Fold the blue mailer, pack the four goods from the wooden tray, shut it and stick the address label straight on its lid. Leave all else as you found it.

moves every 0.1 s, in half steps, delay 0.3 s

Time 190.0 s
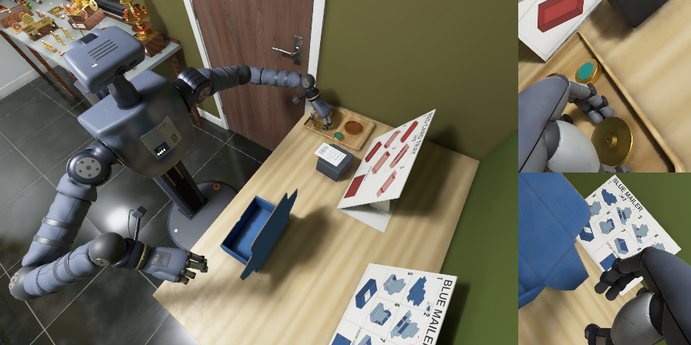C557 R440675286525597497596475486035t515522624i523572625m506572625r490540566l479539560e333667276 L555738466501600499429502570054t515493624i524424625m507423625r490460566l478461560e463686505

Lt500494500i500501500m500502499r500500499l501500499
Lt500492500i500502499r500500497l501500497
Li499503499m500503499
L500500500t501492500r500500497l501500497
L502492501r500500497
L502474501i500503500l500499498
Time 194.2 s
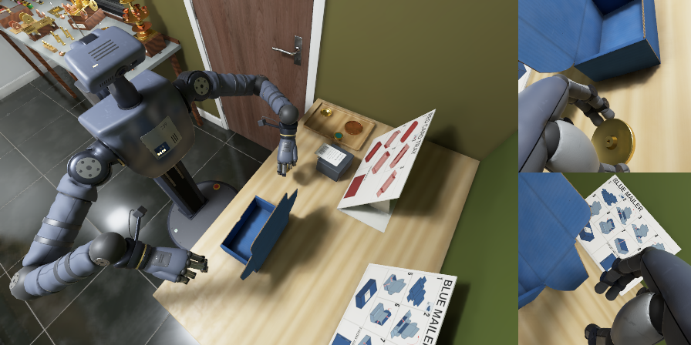C557 R440675286525597496596475486035t515522624i523572625m506572625r490540566l479539560e333667276 L504716388500600499516501599050t515491625i524427626m507426625r490459559l478459554e485689483

L456496434497516500500
L456498434500514500500
L457500433500512500500
L457502433500510500500
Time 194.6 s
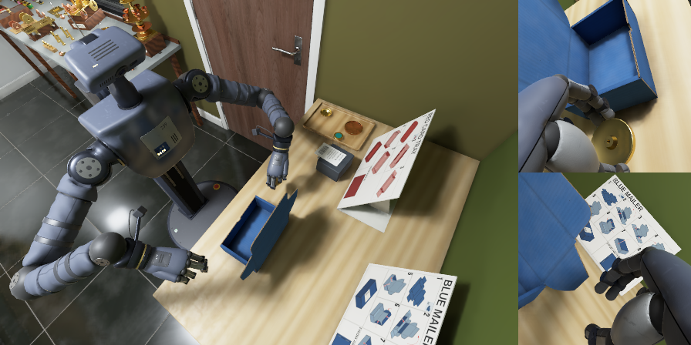C557 R440675286525597496596475486035t515522624i523572625m506572625r490540566l479539560e333667276 L495714373499600499531502595050t515491625i524427626m507426625r490459559l478459554e489695468

L456502434500510500500
L456500434499512502500
L456500434497512500500
L456502434498510499500
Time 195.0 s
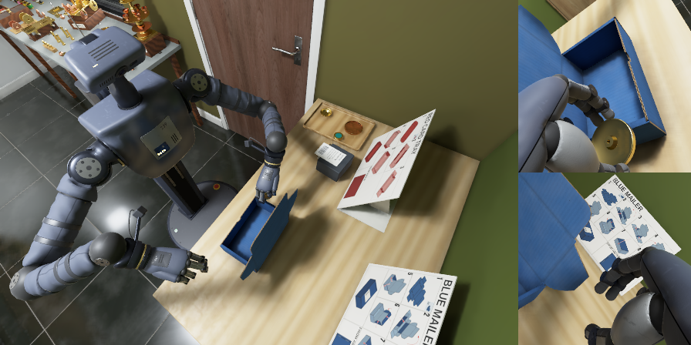C557 R440675286525597496596475486035t515522624i523572625m506572625r490540566l479539560e333667276 L485715358499600499540501592050t515491625i524427626m507426625r490459559l478459554e491698452

L456502434500510500500
L456502434500510500500
L457506436498510499500
L464524447497508500500
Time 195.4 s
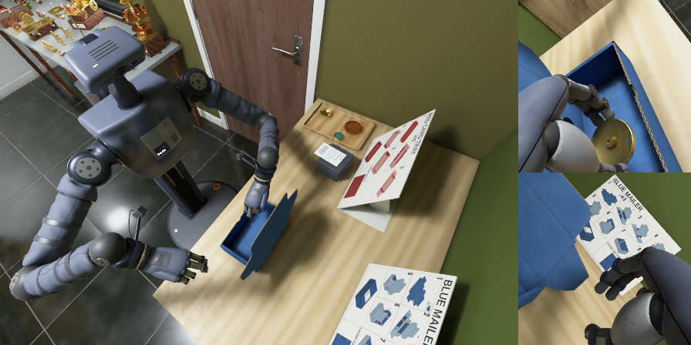C557 R440675286525597496596475486035t515522624i523572625m506572625r490540566l479539560e333667276 L476715344499600499547502588050t515491625i524427626m507426625r490459559l478459554e490700436

L474544460499506502500
L485564480
L497572495
L499568502498500499500
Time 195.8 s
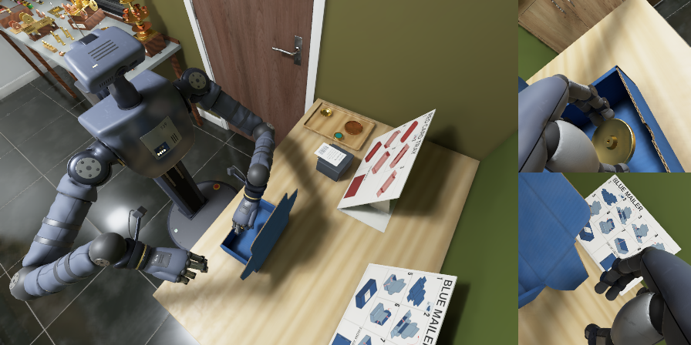C557 R440675286525597497596475486035t515522624i523572625m506572625r490540566l479539560e333667276 L467718330499600498554502584050t515491625i524427626m507426625r490459559l478459554e487700422

L500556503
L499540502
L500526500t499495500m500502500
Lt500498500i500501500m500501500
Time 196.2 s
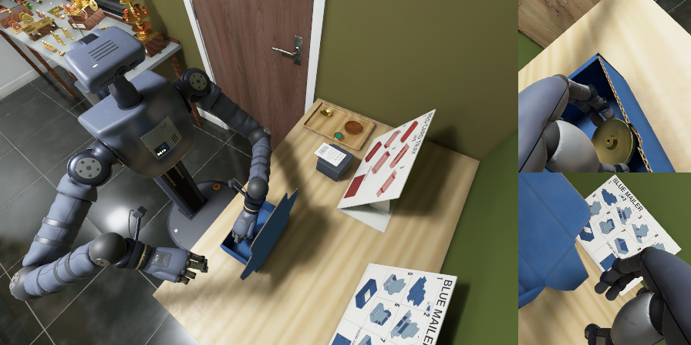C557 R440675286525597497596475486035t515522624i523572625m506572625r490540566l479539560e333667276 L465732328499600499555502584050t515491625i524427626m507426625r490459559l478459554e482705423

Lt500501500i500499500m500499500
Lt501502500i500498500m500498500
Lt500503500i500496500m500497500
Lt500504500i500495500m500495500
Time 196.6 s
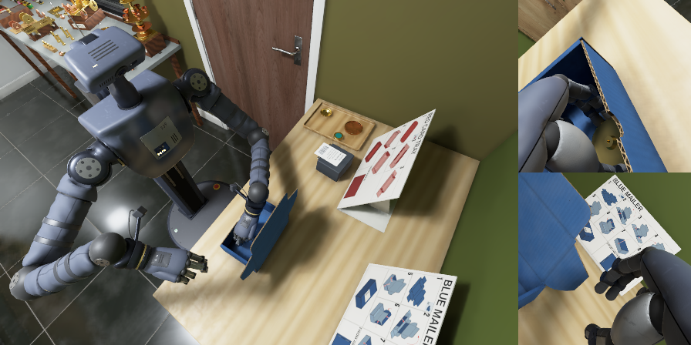C557 R440675286525597497596475486035t515522624i523572625m506572625r490540566l479539560e333667276 L465739328499600498555502584050t514491625i524427626m507426626r490459559l478459554e481707424

Lt500508500i500486500m500487500r500500502l500501502
Lt500504500l501502503
Lt500499500
Lr500500502l501501503
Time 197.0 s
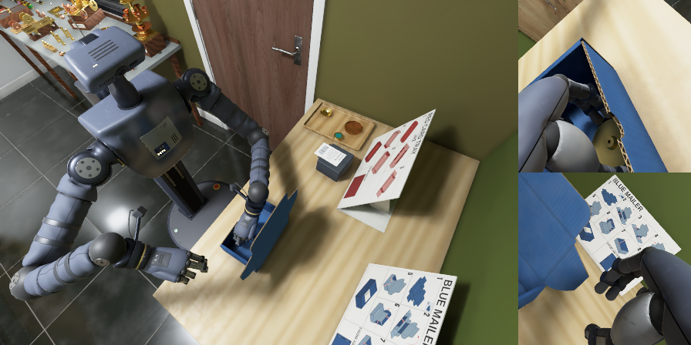C557 R440675286525597497596475486035t515522624i523572625m506572625r490540566l479539560e333667276 L465739328499600498555502584057t515494625i524423626m507422626r490459559l478459554e481707424

Lr500500502
Lr500500502
Lr500500502l500500501
Lr500500502
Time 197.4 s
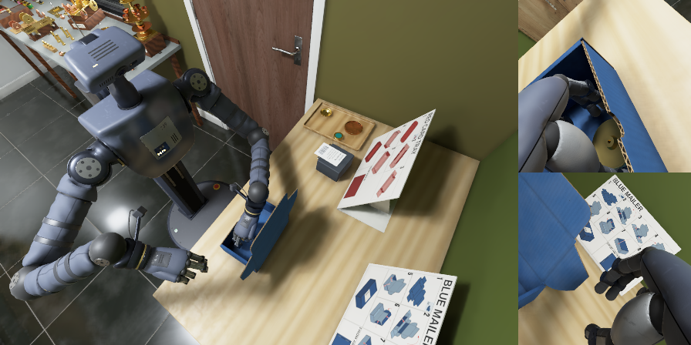C557 R440675286525597497596475486035t515522624i523572625m506572625r490540566l479539560e333667276 L465739328499600498555502584070t515496625i524411626m507411626r490459562l479462558e481707424

Ll500499501
Lr500501501
Lr500501501
hold
L500496500500494500500
L501492496500486500500
L501486493500478500500
L499482489500470500500
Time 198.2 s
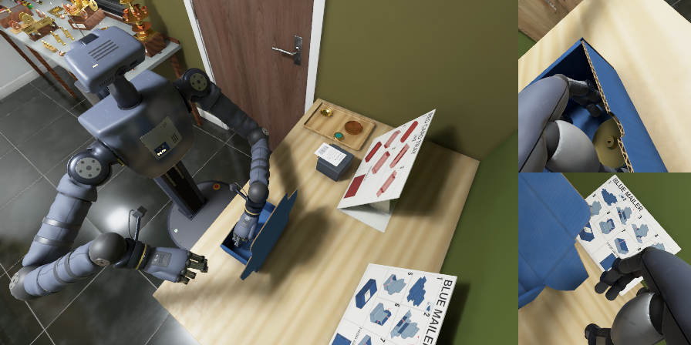C557 R440675286525597497596475486035t515522624i523572625m506572625r490540566l479539560e333667276 L465739328499600498555502584070t515496625i524411626m507411626r490460566l479461560e481707424

L500480487500464500500
L500480487500462500500
L502480488500462500500
L502480488500464500500
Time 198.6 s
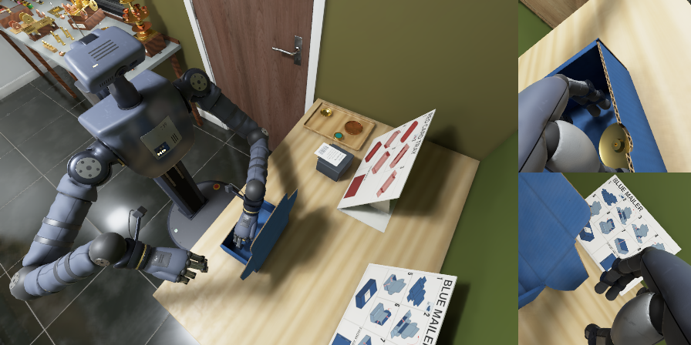C557 R440675286525597497596475486035t515522624i523572625m506572625r490540566l479539560e333667276 L465736326499600498541502591070t515496625i524411626m507411626r490460566l479461560e480708424

L500480487500464500500
L500480487500464500500
L502480488500464500500
L502480488500464500500
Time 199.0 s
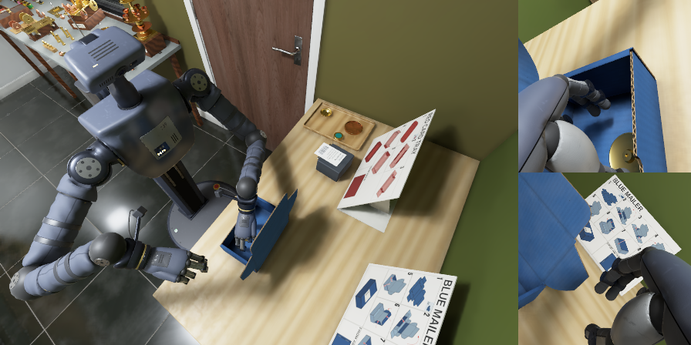C557 R440675286525597497596475486035t515522624i523572625m506572625r490540566l479539560e333667276 L465731323499600498513502599070t515496625i524411626m507411626r490460566l479461560e478710422

L500480487500464500500
L500480487501464498500
L500480487501464498500
L500478487500462500500
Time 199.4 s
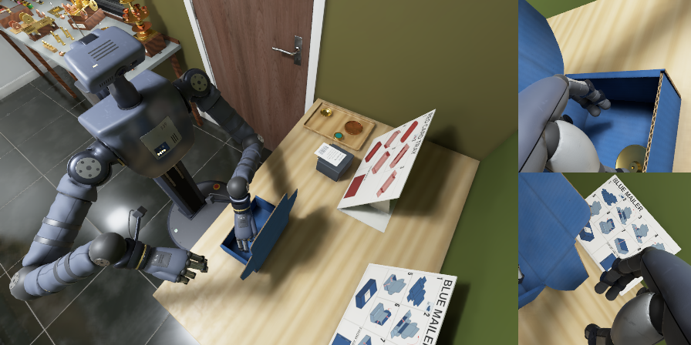C557 R440675286525597497596475486035t515522624i523572625m506572625r490540566l479539560e333667276 L466727321499600498486502599070t515496625i524411626m507411626r490460566l479461560e474711418

L502480488500462500500
L502480488501464498500
L500480487501464498500
L500478487500464500500e490486465
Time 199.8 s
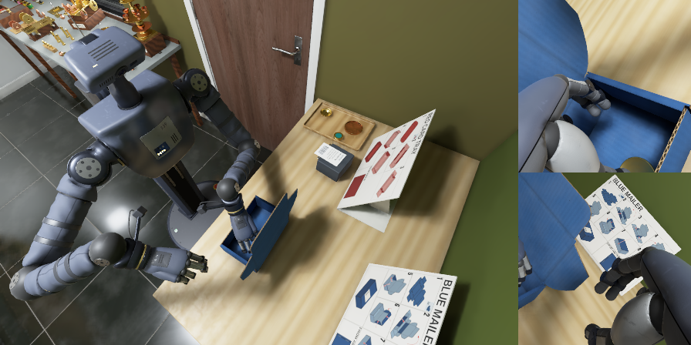C557 R440675286525597497596475486035t515522624i523572625m506572625r490540566l479539560e333667276 L466723318500600498462502593070t515496625i524411626m507411626r490460566l479461560e470711411

L503480490500464500500e503476469
L508480496500464500500t500497500i500503500m500504500e513472472
L518480510500466500500i500501500m499502500e523474485
L531482526501472498500t500495500i500502500m499503499r500500497l500500498e531478503
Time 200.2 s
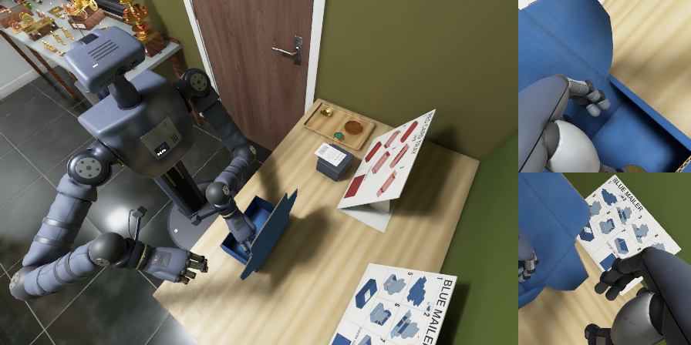C557 R440675286525597497596475486035t515522624i523572625m506572625r490540566l479539560e333667276 L466718315500600499435501576070t515496625i524411626m507411626r490460566l479461560e466709403

L547488550t500499500i499500500m500501500r500499500l500501500e542490535
L556494567500498500500t500496500i500503500m500503500r500500499l500500499e564488567
L561498577500502500500t500500499i500502500m500501500r500500502l500500501e579476584
L563498578500504500500t500497500m500502500r500500501e565480588
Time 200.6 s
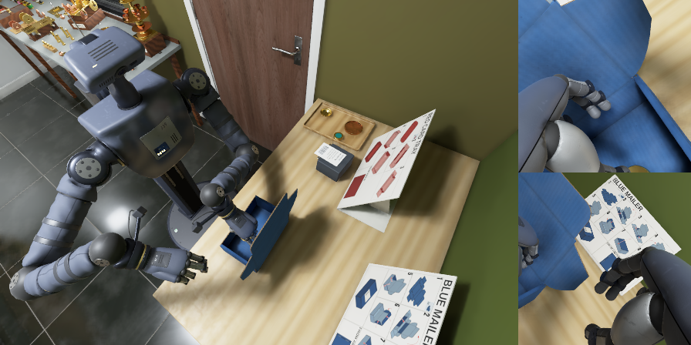C557 R440675286525597497596475486035t515522624i523572625m506572625r490540566l479539560e333667276 L470714317501600499418502558065t515493625i524413626m506414625r490460565l479461559e471704400

L561498577t500501500m500499500e544492588
L559498575502504501500
L561498574m500498500
L562498575500504500500
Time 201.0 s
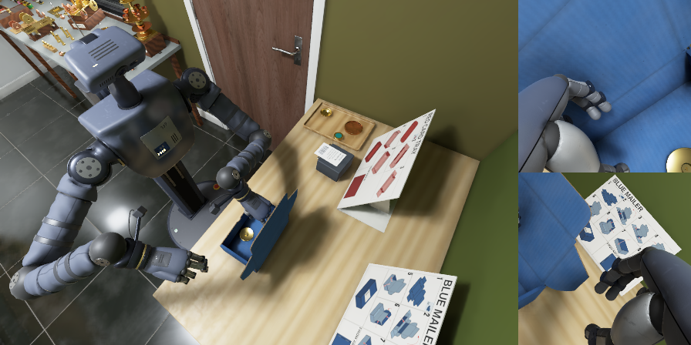C557 R440675286525597497596475486035t515522624i523572625m506572625r490540566l479539560e333667276 L483713333502600499418502558060t515491624i524415626m506416625r490460566l478461559e485700417

L564498577500504500500
L561498577m500499500
L559498575500502500500e511476593
L561498574500504500500
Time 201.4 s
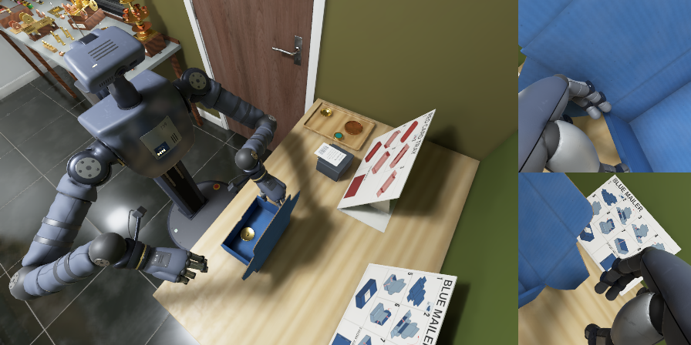C557 R440675286525597497596475486035t515522624i523572625m506572625r490540566l479539560e332667276 L496713349501600499420502560061t515491624i524415626m506415625r490460566l478461559e490699436

L562498575500504500500e495478587
L561498577500504500500e488480581
L561498577e489470582
L561498577500502500500
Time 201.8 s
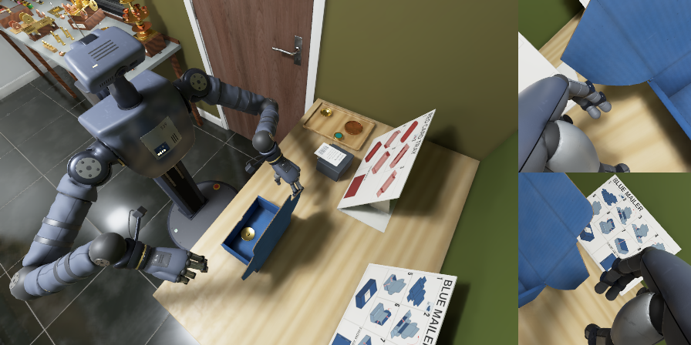C557 R440675286525597497596475486035t515522624i523572625m506572625r490540566l479539560e333667276 L510712366501600499421502562062t515491624i524415626m506414625r490460566l478461559e493695457

L562498575500504500500
L559498575
L559498575500502500500
L561498577500504500500m500501500
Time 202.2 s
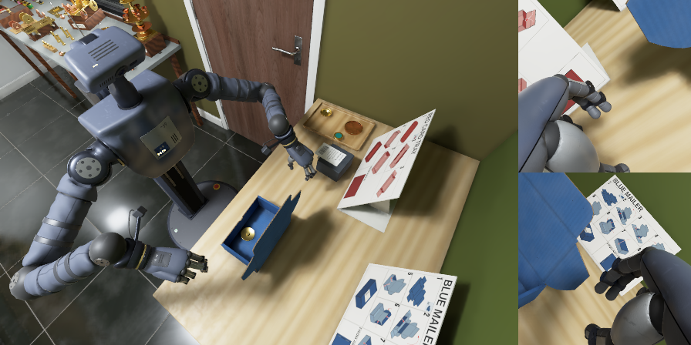C557 R440675286525597497596475486035t515522624i523572625m506572625r490540566l479539560e333667276 L523712382501600499423502564062t515491624i524415626m506414625r490460566l478461559e490688475

L562498575
L562498575501502498500
L559500575501504498500
L559498575500504500500
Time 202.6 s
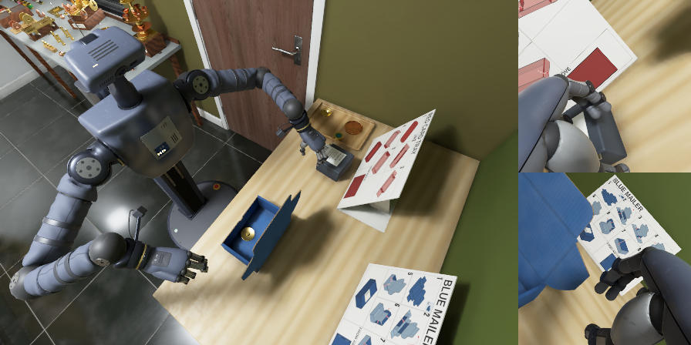C557 R440675286525597497596475486035t515522624i523572625m506572625r490540566l479539560e333667276 L535711397501600498424502565062t515491624i524415626m506414625r490460566l478461559e487678489

L561498577
L561498577500502500500
L559498575500504500500
L561500574500504500500
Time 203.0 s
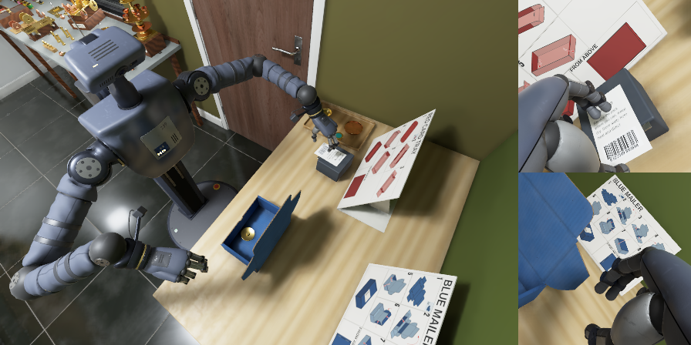C557 R440675286525597497596475486035t515522624i523572625m506572625r490540566l479539560e333667276 L550711416501600499427502568062t515491624i524415626m506415625r490460566l478461559e484669497

L559508573
L556524570501504498500
L546548557
L537564543
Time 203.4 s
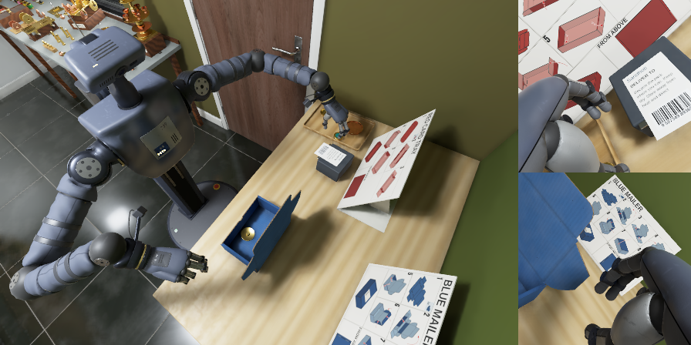C557 R440675286525597497596475486035t515522624i523572625m506572625r490540566l479539560e333667276 L563711432501600498428502569062t515491624i524415626m506415625r490460566l478461559e483666498

L523558529
L513540516
L505520507
hold
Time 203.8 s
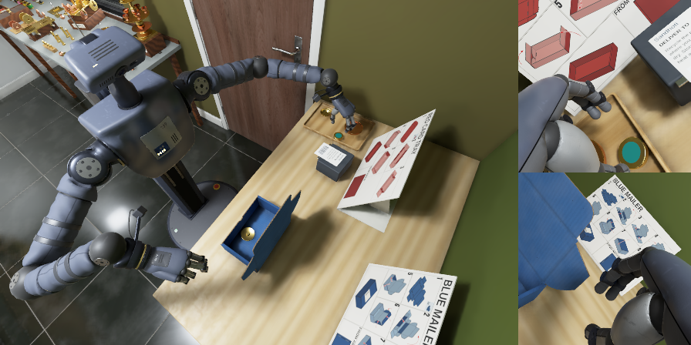C557 R440675286525597497596475486035t515522624i523572625m506572625r490540566l479539560e333667276 L574720445501600498429502571062t515491624i524415626m506415625r490460566l478461559e485672494

hold
L498508499
L497518497
L494534495
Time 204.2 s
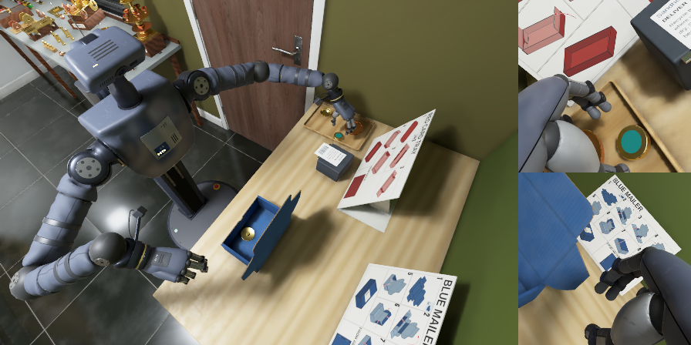C557 R440675286525597497596475486035t515522624i523572625m506572625r490540566l479539560e333667276 L576725447502600499429502571062t515491624i524415626m506415625r490460566l478461559e485675493

L491544495
L493542496
L498530499
L500522500
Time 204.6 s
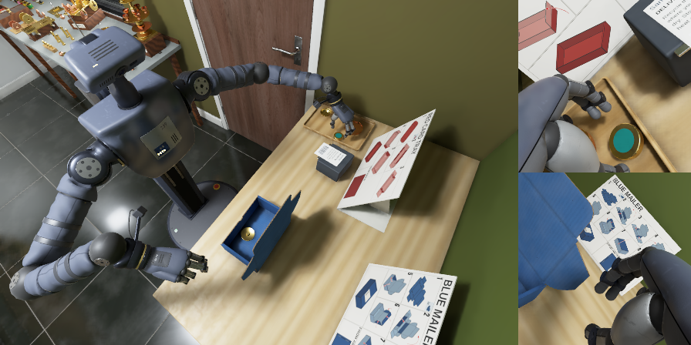C557 R440675286525597497596475486035t515522624i523572625m506572625r490540566l479539560e333667276 L575731447502600499429502571062t515491624i524415626m506415625r490460566l478461559e485677492

L500514500
L500508500
hold
hold
